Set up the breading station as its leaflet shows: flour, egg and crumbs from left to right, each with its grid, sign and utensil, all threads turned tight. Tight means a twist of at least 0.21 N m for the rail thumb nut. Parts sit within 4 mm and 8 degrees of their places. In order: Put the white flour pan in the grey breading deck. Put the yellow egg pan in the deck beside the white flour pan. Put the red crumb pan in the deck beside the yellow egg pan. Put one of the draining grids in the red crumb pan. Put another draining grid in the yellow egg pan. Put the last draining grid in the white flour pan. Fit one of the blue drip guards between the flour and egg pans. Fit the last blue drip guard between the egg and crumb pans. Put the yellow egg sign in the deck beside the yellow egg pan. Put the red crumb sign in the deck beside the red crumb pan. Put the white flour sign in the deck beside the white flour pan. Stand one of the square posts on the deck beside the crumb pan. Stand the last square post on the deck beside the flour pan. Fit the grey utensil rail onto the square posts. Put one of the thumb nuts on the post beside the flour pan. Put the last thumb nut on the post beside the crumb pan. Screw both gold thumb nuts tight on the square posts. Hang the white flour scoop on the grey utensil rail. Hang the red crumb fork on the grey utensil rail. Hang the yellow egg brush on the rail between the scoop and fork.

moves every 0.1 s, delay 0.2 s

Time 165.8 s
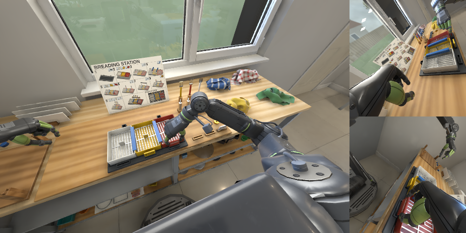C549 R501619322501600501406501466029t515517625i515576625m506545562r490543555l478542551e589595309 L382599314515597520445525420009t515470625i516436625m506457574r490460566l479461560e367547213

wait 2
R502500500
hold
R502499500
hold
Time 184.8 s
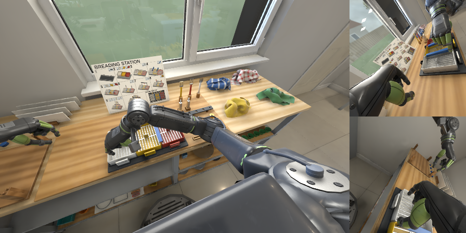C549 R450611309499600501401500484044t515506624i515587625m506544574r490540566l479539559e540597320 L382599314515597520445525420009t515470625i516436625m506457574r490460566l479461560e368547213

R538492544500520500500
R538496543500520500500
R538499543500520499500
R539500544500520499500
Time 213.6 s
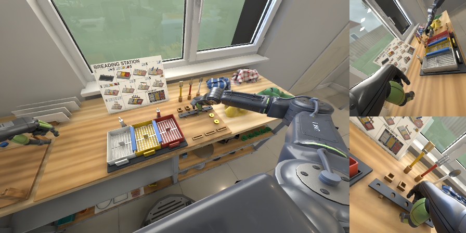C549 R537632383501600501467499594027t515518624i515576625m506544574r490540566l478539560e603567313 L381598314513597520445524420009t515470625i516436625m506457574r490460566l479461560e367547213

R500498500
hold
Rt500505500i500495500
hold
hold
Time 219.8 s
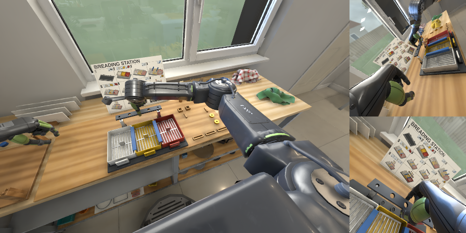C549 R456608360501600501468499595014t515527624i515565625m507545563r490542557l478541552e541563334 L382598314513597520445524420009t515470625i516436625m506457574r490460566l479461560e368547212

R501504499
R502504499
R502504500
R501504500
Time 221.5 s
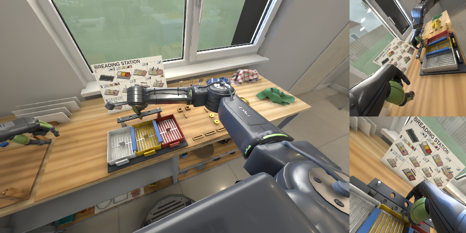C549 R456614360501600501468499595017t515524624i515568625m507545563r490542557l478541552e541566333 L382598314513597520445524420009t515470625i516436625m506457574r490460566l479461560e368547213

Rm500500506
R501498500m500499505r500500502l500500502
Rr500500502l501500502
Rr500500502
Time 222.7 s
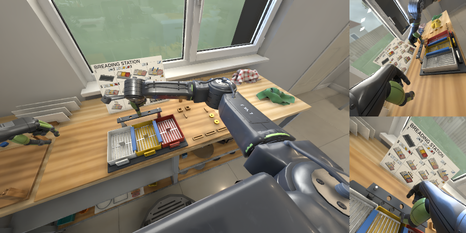C549 R456605360501600501468499595028t515517624i515576625m507543574r490540565l479539559e541562334 L382598314513597520445524420009t515470625i516436625m506457574r490460566l479461560e368547213

hold
hold
Rt500499501i500502501m500500502
Rt500492502i502510502m499502514
Rt500482501i504520501m498514535
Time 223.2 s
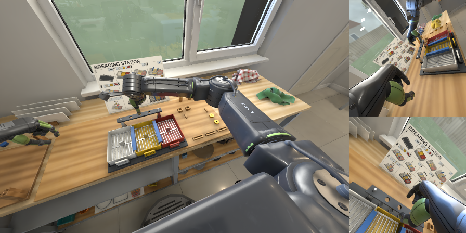C549 R456603360501600501468499595028t515517624i515576625m507543574r490540566l479539559e541561334 L382598314513597520445524420009t515470625i516436625m506457574r490460566l479461560e368547213

Rt500476499i506521500m499545546
Rt500479497i506518497m501553533
Rm502545513
Ri502505499m501523501
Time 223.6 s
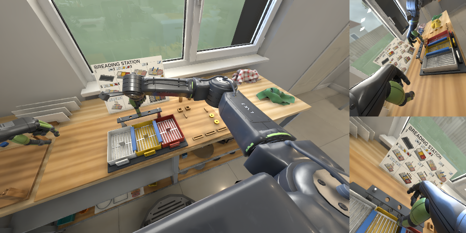C549 R456603360501600501468499595064t515500625i519596627m505560613r490540566l479539559e541561334 L382598314513597520445524420009t515470625i516436625m506457574r490460566l479461560e368547213

hold
hold
hold
hold
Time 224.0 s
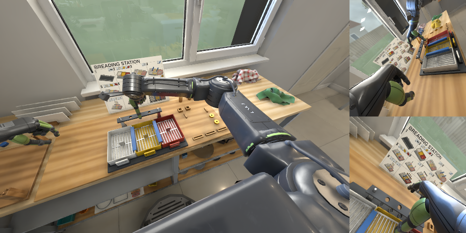C549 R456603360501600501468499595096t515488623i523606624m506605625r490540566l479539559e541561334 L382598314513597520445524420009t515470625i516436625m506457574r490460566l479461560e368547213

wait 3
R515496500500503500500t500517502i500488501m500488500e510494502
R530493501500506500500e523494503
R544494502500508500500t500514501i500489500m500488500
R552497502500509500500t500510499i501491499m500488500
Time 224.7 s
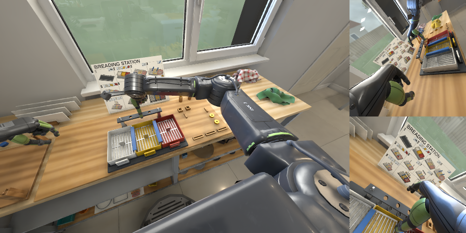C549 R460601360501600501471499596086t515497625i523597626m506599625r490540566l479539559e543559334 L382598314514597520445524420009t515470625i516436625m506457574r490460566l479461560e368547212

R557500502500510500500t500510500i501490500m500488500
R558500502500510500500t500512500i500489500m500488500
R558499502499511499500t500504500i500490500m500490500e546496492
R560499503499511499500t500502500i500495500m500495500
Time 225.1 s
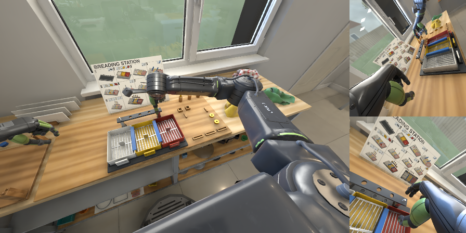C549 R482601361500600502484498599057t515512625i524584626m506583625r490540566l479539559e560560334 L382598314513597520445524420009t515470625i516436625m506457574r490460566l479461560e368547212

R559499503500511500500t500503500i500496500m500497500
R560500502500511500500i500498500
R559501502500510499500t500503499i500497499m500497499
R560502502499511499500t500500499i500499500m500499500e543494475
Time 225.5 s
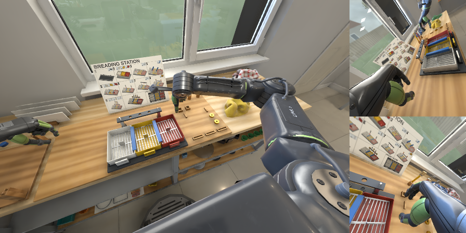C549 R507600362500600502501498600044t515517625i524575626m506576625r490540566l479539559e581559328 L381598314513597520445524420009t515470625i516436625m506457574r490460566l479461560e368547213

R559504502500511500500t501500500i500501500
R558506503500511500500t500500501
R557511502500510500500
R556516502500510500500
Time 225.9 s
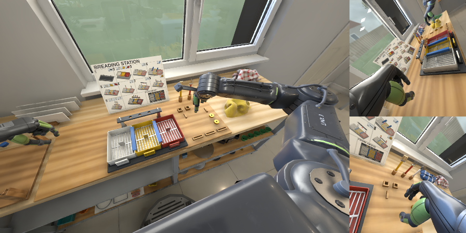C549 R533603362501600501517498599041t515518624i524575625m506575625r490540566l479539559e600558317 L381598314513597520445524420009t515470625i516436625m506457574r490460566l479461560e367547213

R552523502500511500500
R547530502500511500500
R535534501500509499500
R523535500500508499500
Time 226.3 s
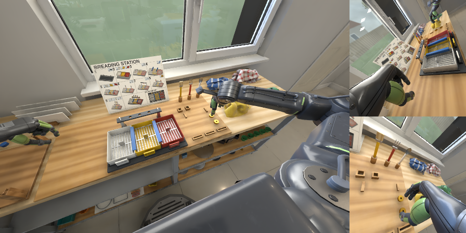C549 R556611363501600501533499594041t515519625i524575625m506575625r490540566l479539559e614557303 L381598314513597520445524420009t515470625i516436625m506457574r490460566l479461560e367547213

R513532499500507500500
R505525498500505500500
R502513499
R500503499
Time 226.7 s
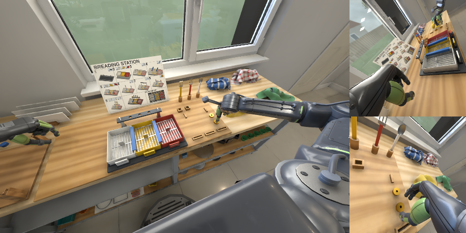C549 R565626363501600500543499590041t515519625i524575625m506575625r490540566l479539559e616559298 L381598314513597520445524420009t515470625i516436625m506457574r490460566l479461560e367547213

hold
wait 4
R500499500
hold
R500499499
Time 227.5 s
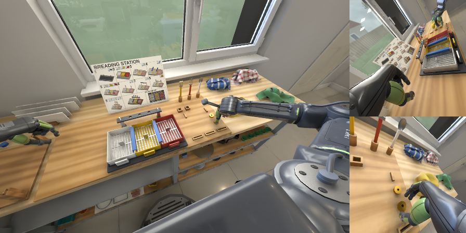C549 R565628364502600501544499590041t515519625i524575625m506575625r490540566l479539559e616560299 L381598314513597520445524420009t515470625i516436625m506457574r490460566l479461560e367547213

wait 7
R500498499
R500498498501500500500
R500500498
R501504498
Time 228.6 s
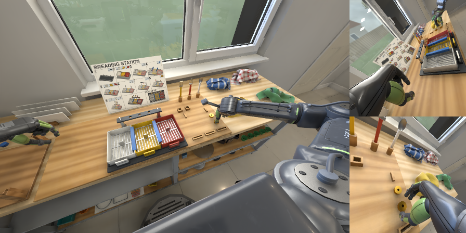C549 R565628364502600501544499590041t515519625i524575625m506575625r490540566l479539559e615560299 L381598314513597520445524420009t515470625i516436625m506457574r490460566l479461560e367547213

R500507499
R500509499500500501500
R500508499
R501506499
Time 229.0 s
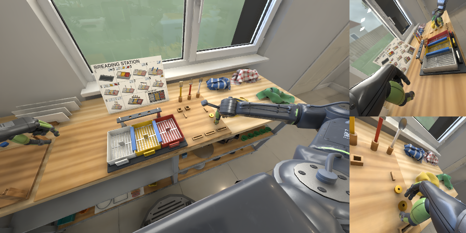C549 R565630363502600501544498590041t515519625i524575625m506575625r490540566l479539559e615561300 L381598314513597520445524420009t515470625i516436625m506457574r490460566l479461560e367547213

R500503499
R500501499
R500500499
hold
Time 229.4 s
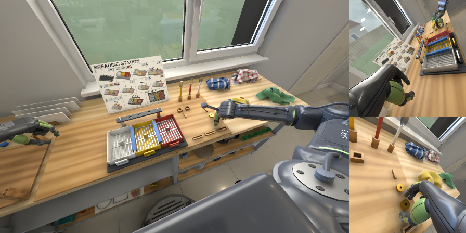C549 R565633363501600501544498590041t515519625i524575625m506575625r490540566l479539559e615562300 L381598314513597520445524420009t515470625i516436625m506457574r490460566l479461560e367547213

hold
Rt500507499i500495500m500495500
hold
Ri500495500m500495500
Rt500503500i500495500m500495500
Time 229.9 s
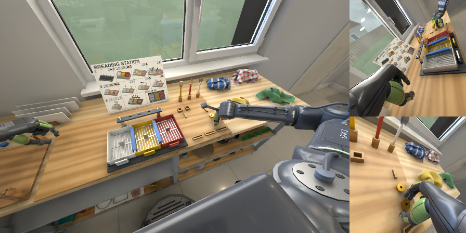C549 R565633363501600501544498590035t515522624i524572625m506572625r490540566l479539559e615562300 L381598314513597520445524420009t515470625i516436625m506457574r490460566l479461560e367547213

Rt500503500i500495500m500495500
Ri500495500m500495500
Rt500499500i500495500m500500499
Ri500497500
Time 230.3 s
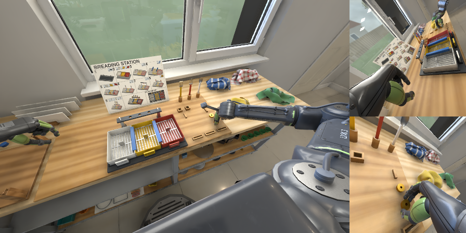C549 R565633363501600501544498590025t515526624i524566625m506567626r490540566l479539559e615562300 L381598314513597520445524420009t515470625i516436625m506457574r490460566l479461560e367547213

Rt500507499i499498499m500496499
Rt501513497i499497498m500493498r500500497l501500497
R501497499t501509498i499498499m500495499
R500487499500498500500t501509498i500497500r500500497
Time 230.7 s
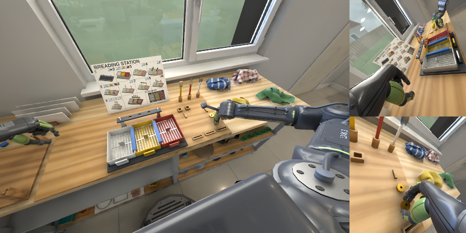C549 R565633363501600501544498590023t515527624i524564625m506565625r490540565l479539559e615562300 L381598314513597520445524420009t515470625i516436625m506457574r490460566l479461560e367547213

R498475499500496500500t501510497i500496499m500494498r500500497l500500498
R491464499501493500500t501511498i499495499l500500498
R482457498500490500500t501511497i499495498m500492497r499500497l500501498e501488501
R469457496500487500500r499500497l501501498
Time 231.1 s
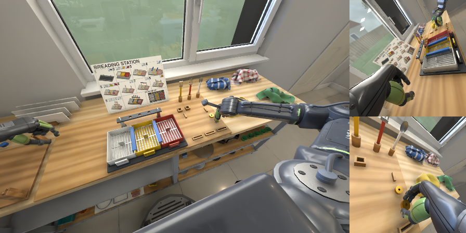C549 R564626363501600501540498592022t515528624i524564625m506565625r491540561l479539556e616560299 L381598314513597520444524420009t515470625i516436625m506457574r490460566l479461560e367547213

R458463495500486499500t501512497i499495499l500501498
R449471494500486499500r500501498l500501498
R445477494500486500500t501514496i499494498r500501498l500501498
R443483494499486501500t501516496i499493498m499491497
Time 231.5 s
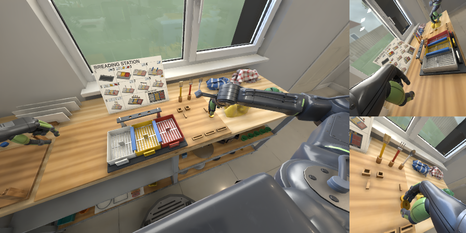C549 R549609362501600502522498598022t515528624i523564625m506565625r490540558l479541553e614557302 L381598314513597520445524420009t515470625i516436625m506457574r490460566l479461560e367547213

R443487493499486500500t500512497i500496499m500493498r500501499l500501499e466502532
R443490493500486500500m500493498r500502499e461500531
R443493492500486501500e461501527
R442495492500486501500t501511497e457503525
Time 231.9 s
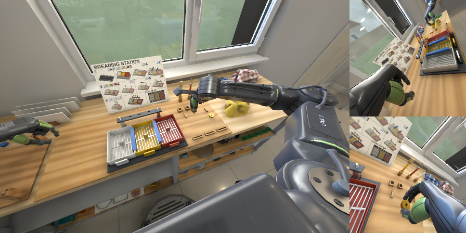C549 R524603360501600501500499600022t515528624i524564625m506565625r490542556l478542551e601558316 L381598314513597520444524420009t515470625i516436625m506457574r490460566l479461560e367547213

R442497493500486501500e456504522
R441499493500485500500e453502520
R442498493501486501500t501512497i499495499m499492497e454500516
R443499492501486501500t501514496i499494498m499491496
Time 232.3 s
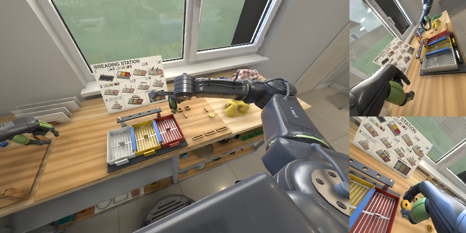C549 R498601357501600501479499598022t515528624i524564625m506565626r490543556l478542551e582559328 L381598314513597520445524420009t515470625i516436625m506457574r490460566l479461560e368547213

R442498493500486501500t501516496i499493498m500490496
R443499493500486501500
R443499493500486501500
R443499493500486501500e451499499
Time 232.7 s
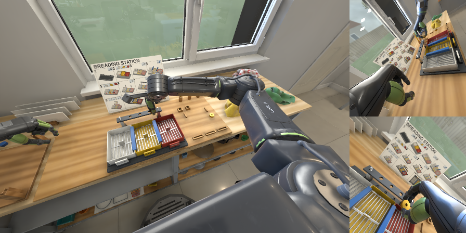C549 R472600355501600501459500591021t515528624i524563625m506565625r490543556l478542551e562559334 L381597314513597520445524420009t515470625i516436625m506457574r490460566l479461560e368547213

R444499493501486501500e451497496
R450499495501488501500e457498494
R457500495501490501500e464499493
R466501496501491501500
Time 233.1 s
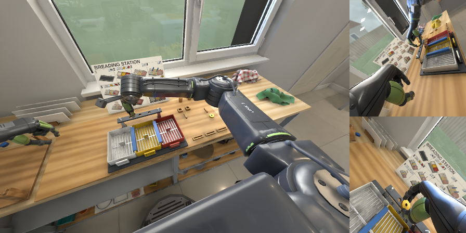C549 R447602352501600501440500580021t515528624i524563625m507565625r490543556l478542551e541560334 L382599314513597520445524420009t515470625i516436625m506457574r490460566l479461560e368547213

R477502498500494501500
R489502499500497501500t502517495m499490496
Rt502514496i499496499m499491497
Rt502512497m499492497
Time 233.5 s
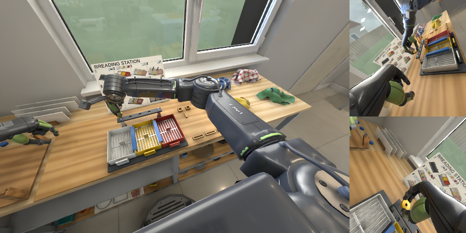C549 R433602351501600501432500573021t515528624i524563625m507565625r490543556l478542551e527559332 L382598314513597520445524420009t515470625i516436625m506457574r490460566l479461560e368547213

R502499500500500501500i499496499m500493497
Rt500512497
hold
hold
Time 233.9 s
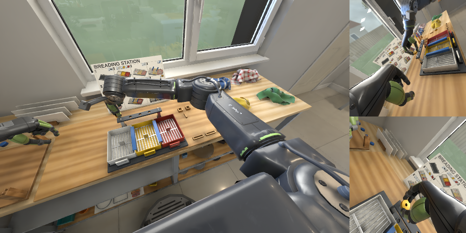C549 R432603351500600501431499572021t516528624i524563625m506565625r490543556l478542551e527560331 L382598314513597520444524420009t515470625i516436625m506457574r490460566l479461560e368547213

hold
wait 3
R502500500
R502503500
R501504500
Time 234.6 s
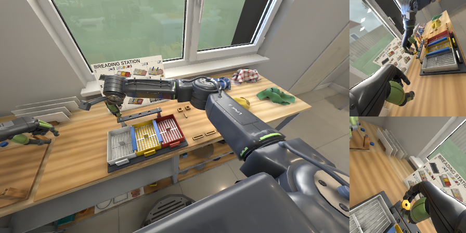C549 R432603351500600501431499573022t516528624i524563625m506565625r490543556l478542551e527560331 L382598314513597520445524420009t515470625i516436625m506457574r490460566l479461560e368547213

R501504501
R501504500
R501504499
R501503499500500500500
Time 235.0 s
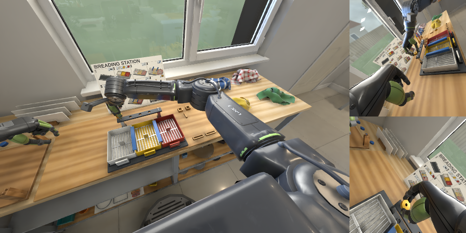C549 R432605352500600501431499573022t516528624i524563625m506565625r490543556l478542551e527561331 L382598314513597520445524420009t515470625i516436625m506457574r490460566l479461560e368547213

R502503499
R502503499
R502503500
R501504500
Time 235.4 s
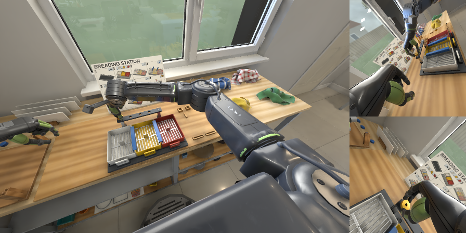C549 R433607352500600501431499573022t516528624i524563625m506565625r490543556l478542551e527562331 L382598314513597520445524420009t515470625i516436625m506457574r490460566l479461560e368547213

hold
Rt501513497m500492497
Rt501515496i499495499m499491497
Rt501517495i499494498m499490496
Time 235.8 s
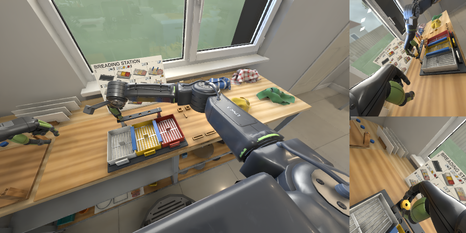C549 R432608352500600501431499573021t516528624i524563625m506565625r490543556l478542551e527563331 L382598314513597520445524420009t515470625i516436625m506457574r490460566l479461560e368547213

R501499500500500500500
hold
hold
hold
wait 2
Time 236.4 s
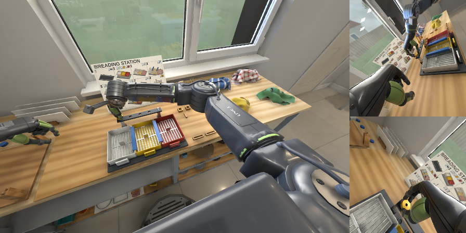C549 R432608352500600501431499573021t516528624i524563625m506564625r490543556l478542551e527563331 L382598314513597520445524420009t515470625i516436625m506457574r490460566l479461560e368547213

R501499500
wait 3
R502499499t500512497i499496499m500493498
R502501498t500503499i500499499m500498499
R502503498t500499500i500501500m500501500
Rt500497500i500503500m500503500
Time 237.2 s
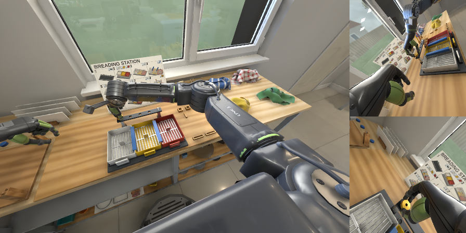C549 R432608352500600501431499572021t516528624i524563625m506565625r490543556l478542551e527563331 L382598314513597520445524420009t515470625i516436625m506457574r490460566l479461560e368547213

Rt500495500i500507500m500505500
Rt500491500i500510500m500510500r500499502l500500503
R502499500t500494500m500507500r500498506l501498505
Rr500499504l501497506
